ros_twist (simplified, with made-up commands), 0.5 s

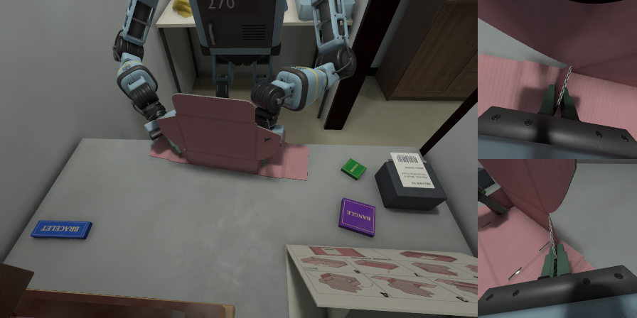R 517 -167 808, 59 57 -57, 70 -71 2, 2. L 541 100 797, 34 -5 -94, -14 -99 1, 13. Base. Camera 980 89 1390, -60 -8 -80, -8 100 -4

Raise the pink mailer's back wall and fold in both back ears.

right_twist: {linear: {x: 0.000, y: 0.000, z: 0.000}, angular: {x: 0.00, y: 0.00, z: 0.00}}
right_gripper: {position: 0.000}
left_twist: {linear: {x: 0.001, y: -0.002, z: 0.000}, angular: {x: 0.00, y: 0.00, z: 0.00}}
left_gripper: {position: 0.000}
cmd_vel: {linear: {x: 0.000, y: 0.000}, angular: {z: 0.000}}
